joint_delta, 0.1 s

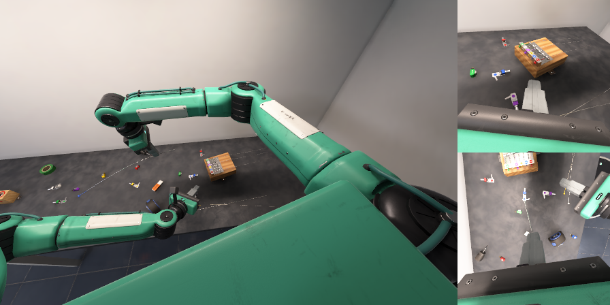R joints 85 -1 -88 77 82 -100 -12, 571 98 295, 0 -17 -99, -100 0 0, 0. L joints 63 33 -119 118 154 53 98, 460 -6 114, 65 -60 -47, -68 -73 0, 0. Torso joints 815. Base. Head -22 51. Camera 126 -27 760, 57 -24 -78, -38 -93 0

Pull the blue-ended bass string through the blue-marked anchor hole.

R500501500501500500500500 B500500500
